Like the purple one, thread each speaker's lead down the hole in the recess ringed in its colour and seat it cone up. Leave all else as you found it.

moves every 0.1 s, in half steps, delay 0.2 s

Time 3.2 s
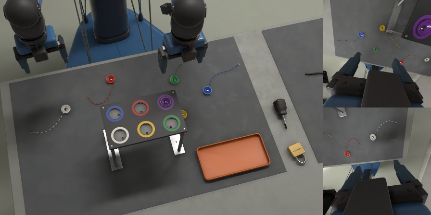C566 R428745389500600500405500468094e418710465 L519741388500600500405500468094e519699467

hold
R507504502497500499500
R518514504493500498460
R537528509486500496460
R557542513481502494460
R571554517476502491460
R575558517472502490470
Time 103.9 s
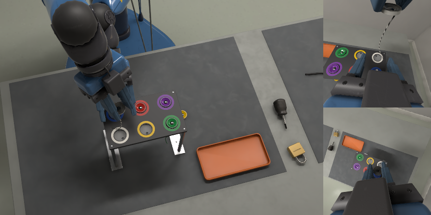C566 R484698334530590470429500430027e441684417 L480727343519556420403500477064e499695464

hold
hold
hold
hold
hold
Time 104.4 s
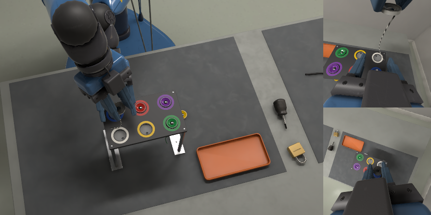C566 R484698334530590470429500430027e440684417 L480727343519556420403500477064e499695464

hold
hold
hold
hold
hold
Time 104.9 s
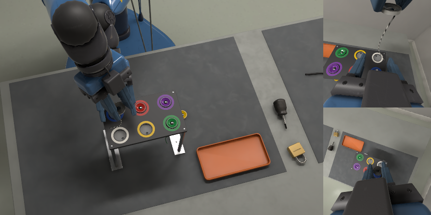C566 R484698334530590470429500430027e441684417 L480727343519556420403500477064e499695464

L500496500497504505492
L501492496495510510500
L502490493495516516500
L503488489496518520500
L503488484497520522500
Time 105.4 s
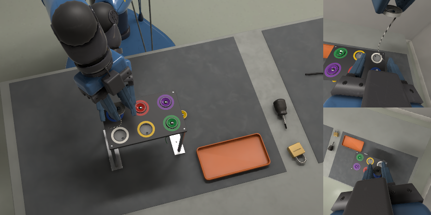C566 R484698334530590470429500430027e440684417 L480726342514555418402496480061e500696465

L502490480497520522468
L499498473498518520500
R500500500 L496506468499514515500
L495510472
L496508482501502502500
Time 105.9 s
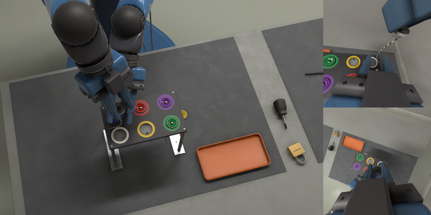C566 R484698335530590470429500430027e441684417 L480724337489553416403476498027e506696464

L497504492
hold
hold
L501498502500500500476
hold
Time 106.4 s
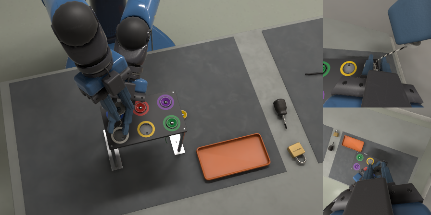C566 R484698334530590470429500430027e441684417 L480726333484553417404473501024e507693460

hold
hold
hold
hold
hold
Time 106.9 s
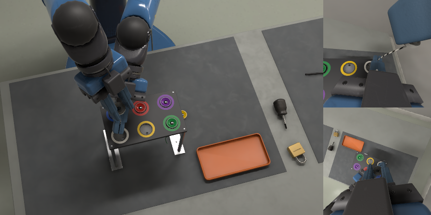C566 R484698334530590470429500430027e441684417 L480726333484553417404473501000e507693460

R499498498 L504498499498492494500
R497496497 L508498497496486489500
R494498496 L507498496495480485500
R494500496 L511500494496474482500
R494504494 L511504494498474480500
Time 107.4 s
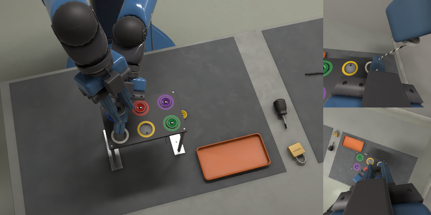C566 R484697334530590470429500430027e440683417 L481726332493552415402479495000e504693459

R494506494 L511506494499474479500
R494508496 L511508494500474481500
R497510497 L509506495501478483500
R499508496 L506506498500486487500
hold
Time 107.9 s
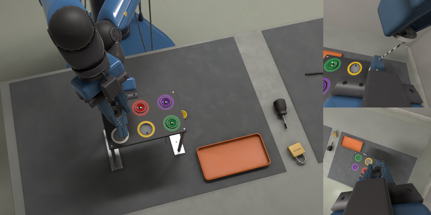C566 R482699332530591470429500430027e440683416 L484727330523549416404496471000e497686453

L503500501
hold
hold
hold
R498500501
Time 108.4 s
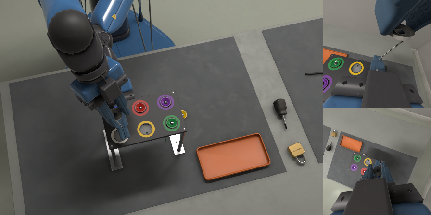C566 R482700332530590470429500430027e439683416 L484728330528548417405500467000e496685452

hold
hold
hold
R503502501 L502502499
R504508499 L504508499
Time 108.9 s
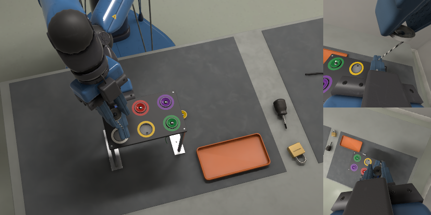C566 R482700332530590470429500430027e439683416 L484728330528548417405500467000e496685452

R502510499 L502510499
R500512500 L500512500
R500512500 L498512501
R498512501 L498512501
R498510501 L498510501
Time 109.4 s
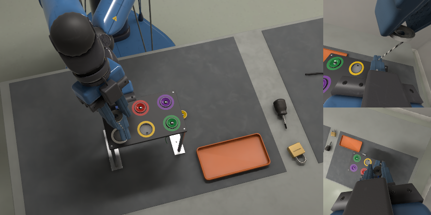C566 R482703332530591470429500430027e439684417 L485730330528548417405500467000e496684452

R498510501 L499508503500498500513
L499506503
hold
hold
L499498503500502500531
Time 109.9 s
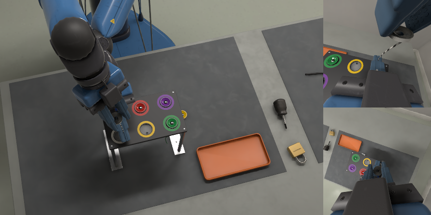C566 R482705332530590470429500430027e439685418 L484733330529548417406500467012e495683451

R501502502 L496496514502502499500
R499506503 L492494526
R499508503 L487490538504504501500
R499508503 L487484542507508502500
R501508502 L486478540509512503500
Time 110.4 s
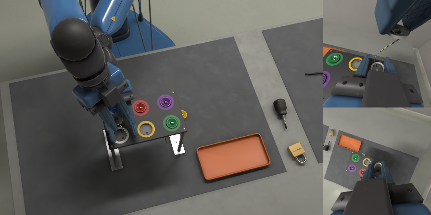C566 R482706332530590470429500430027e439685418 L483732333528549418405500467044e495686454

R501508502 L488476535509512503500
R501506502 L493482523505508503500
L497492509503504501500
L498498501502502499500
hold
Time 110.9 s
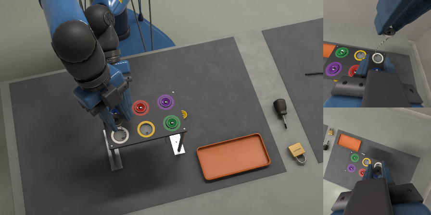C566 R482708332530590470429500430027e438686419 L480727343519555419403500476044e499695464

L500498500
hold
hold
hold
hold
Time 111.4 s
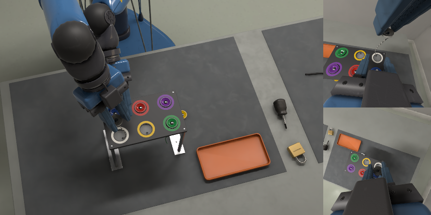C566 R482708332530590470429500430027e438686419 L480727343519556419403500477044e499695464

hold
hold
R497504503500494500500 L499500504
R493510504497488499500 L501500508
R497520505497478497500 L502500514
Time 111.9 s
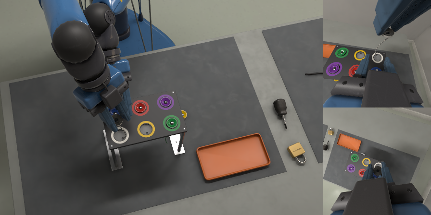C566 R482708332530590470429500430027e438686419 L480727343519556419403500477044e499695464

R506526506496470495500 L504500518
R518530504496466493500 L502502520
R526530502495464491500 L502502520
R520532502496464493500 L502500520
R508532504496464493500 L502502520
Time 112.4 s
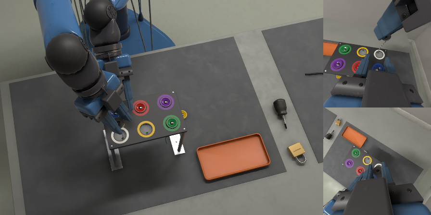C566 R485716333543588477452500412027e436687419 L481727348519556419403500477044e500698469

R502532506497462491500 L501502521
R500532506497464491500 L501500521
R500532506497464492500 L501500521
R497532505499464492500 L501500521
R497532505499464492500 L501502521
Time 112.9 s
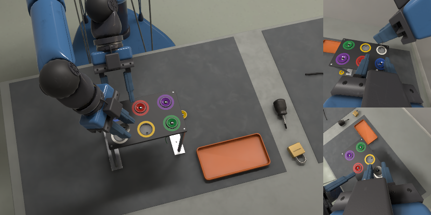C566 R486725335555583492486500401027e433685416 L481727353519556419403500477044e502701474

R499532504499464492500 L502502518
R497528505500470494500 L501502516
R497520503501478496500 L500500513
R499510503499486498500 L501498508
R501504502500494500500
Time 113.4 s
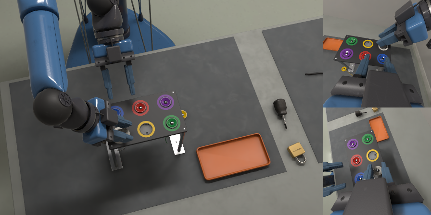C566 R486733336560579508514500401027e432678409 L481728358519556419403500477044e503703478

R501502502500498500500
hold
hold
hold
hold
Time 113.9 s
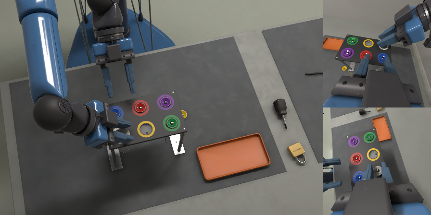C566 R486734336560579511518500402027e433674406 L481728359519556419403500477044e503703478

hold
hold
hold
hold
hold
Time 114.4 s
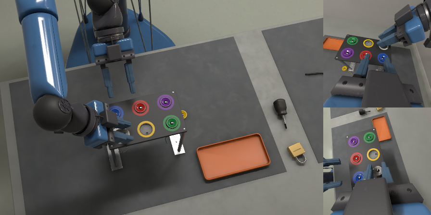C566 R486734336560579511518500402027e433674406 L481728359519556419403500477044e503703478

hold
hold
hold
R496498501
R492498501
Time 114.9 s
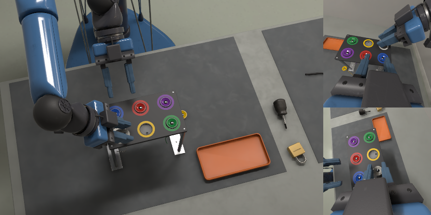C566 R486734336560579511518500402027e433674406 L481728359519556419403500477044e503703478

R488500502
R486502502
R486504502
R488504502
R492506503
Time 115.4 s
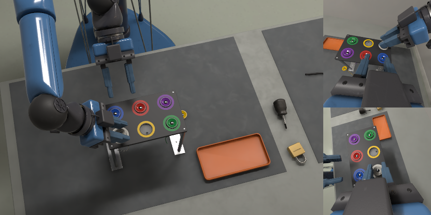C566 R483734336560579511518500402027e431676407 L481728359519556419403500477044e503703478

R496506501
hold
hold
R500500500500500500510
hold
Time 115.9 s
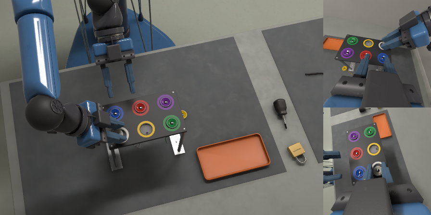C566 R481736336560579511518500402027e430676407 L481728359519556419403500477044e503703478

hold
hold
hold
hold
hold
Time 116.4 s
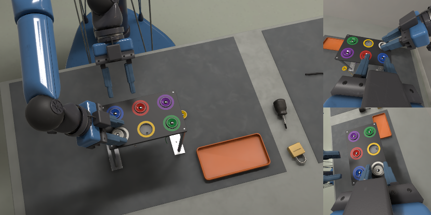C566 R481736336560579511518500402037e430676407 L481728359519556419403500477044e503703478

hold
hold
hold
hold
hold
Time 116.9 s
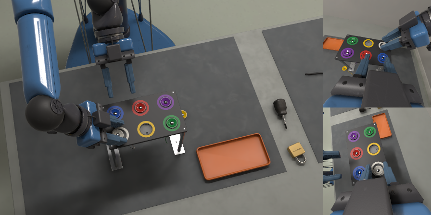C566 R481736336560579511518500402037e430676407 L481728359519556419403500477044e503703478

hold
hold
hold
hold
R502498499500508500500 L501502502
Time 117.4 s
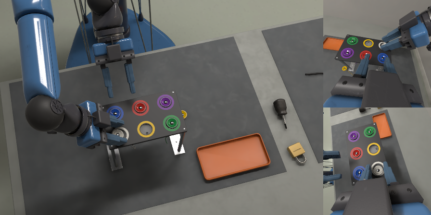C566 R481736336560579511518500402037e430676407 L481728359519556419403500477044e503703478

R502498499500516500500 L501504504
R502498499500526500500 L504506507498502501500
R501496497500532500500 L507508508496502499500
R500496500500536500500 L507508508
R499498498500536500500 L504508507
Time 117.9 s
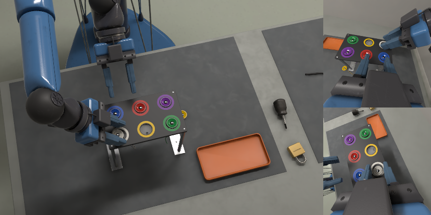C566 R482735336561579500500500400037e430684414 L482730360519555418402500478044e504704480

R501500497500536500500 L506508506497502499500
R501500496500536500500 L506510506
R501500497499536498500 L506510506498502501500
R501500497499536498500 L507508508498502501500
R499500498500536500500 L505508509496502499500
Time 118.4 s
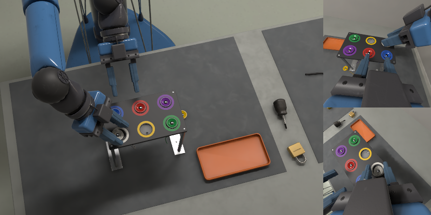C566 R482735335558579479466500406037e429693425 L484732361518553417402500479044e506705483

R499498498500536500500 L505510509
R499498498500536500500 L505510509497500499500
R499500496500536500500 L507510508497500499500
R499500496500536500500 L505510509
R499500498500536500500 L506510511498502501500
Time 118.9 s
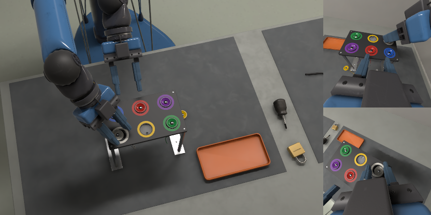C566 R482735334549579463439500421037e430697432 L485734363517551416402500480044e507706486

R497500499498536501500 L506510511497502499500
R497500499498534501500 L506510513497500499500
R499498498500536500500 L504508513
R497500499500536500500 L502508512498502501500
R497500499500536500500 L504510511497502499500
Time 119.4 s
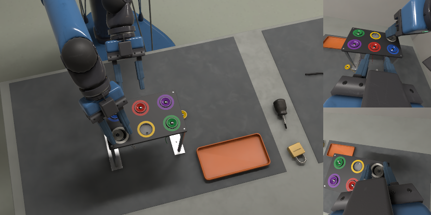C566 R481735333531579447414500449037e433700438 L487738367517549415402500480044e509708490

R497500499500536500500 L506510513497500499500
R500500500500536500500 L504506513
R498502501500534500500 L502506512498502501500
R498502501500526500500 L503506509
R498502501500518500500 L502504506497500499500
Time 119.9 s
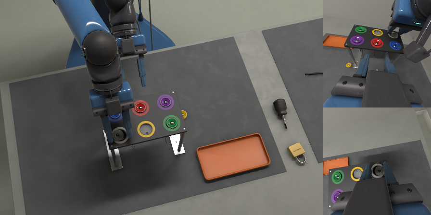C566 R480735333512579440402500481037e437700439 L488740370516547413402500482044e511709494

R500500500500510500500
R500500500 L500500500500500500500
L500500500
R498500501500500500463
hold
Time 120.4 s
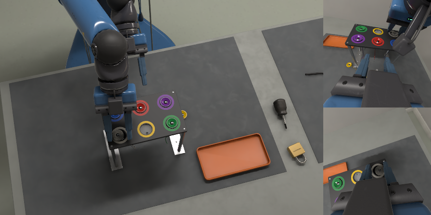C566 R480736333507579439401500490037e438699438 L489741371516547413402500482044e511709495

hold
hold
hold
hold
R506518500 L503502497
hold
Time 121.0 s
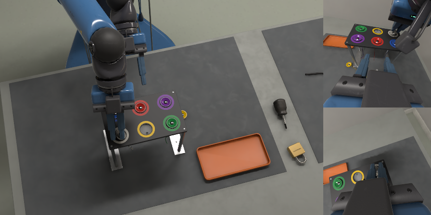C566 R479733333507578438401501490007e438699438 L488740371516546413402500482044e511709495

hold
hold
hold
hold
hold
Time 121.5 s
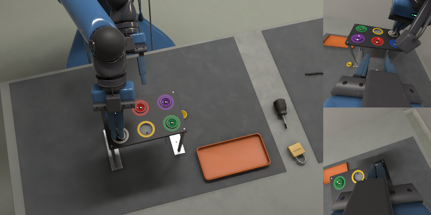C566 R479733333507578438401500490007e438699439 L488740371516546413402500482044e511709495

L504504492
L506504492
hold
hold
hold
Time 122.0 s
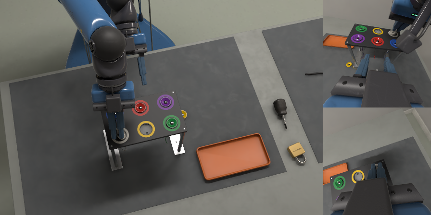C566 R479733333507578438401500490007e438699439 L488741371516546413402500482044e511709495

hold
hold
R506520500503498501539
R506518500
R506516500
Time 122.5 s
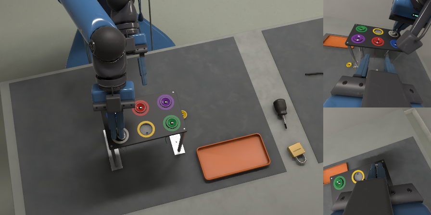C566 R479733333507578438401500490007e438699439 L488741371516546413402500482044e511709495

R506512498504500501500
R503494497
hold
L499498503
R499498503 L499498503
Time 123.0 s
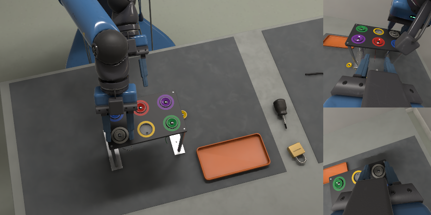C566 R481735333506579439401500490046e438699438 L489741370516547413402500482044e511709495

hold
hold
R501500497
L500500500
hold
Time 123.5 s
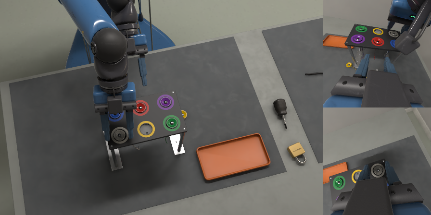C566 R480734333506579439401500490046e438699438 L489741370516547413402500482044e511709495

R499500503
hold
L500500500
hold
L502500499
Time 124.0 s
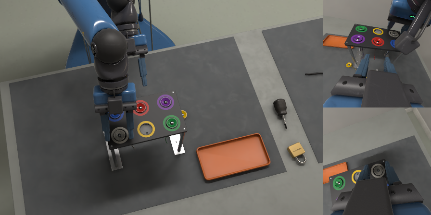C566 R480734333506579439401500490046e438699438 L489741370516547413402500482044e511709494

hold
hold
hold
hold
hold
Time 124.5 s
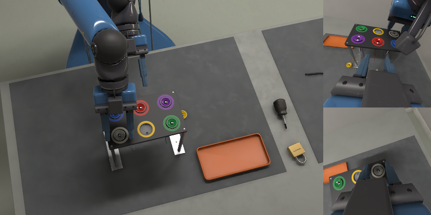C566 R480735333506579439401500489046e438699438 L489741370516547413402500482044e511709494

hold
hold
hold
R498498501500508500500
R498498501500516500500 L499500503
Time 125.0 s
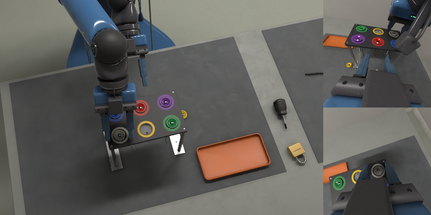C566 R480735333506579439401500489046e438699438 L489741370516547413402500482044e511709494

R498500501500524500500 L499500504
R498500501502532499500 L501500504
R497500499502536499500 L501500504
R498500501502536499500
R496500501502536499500
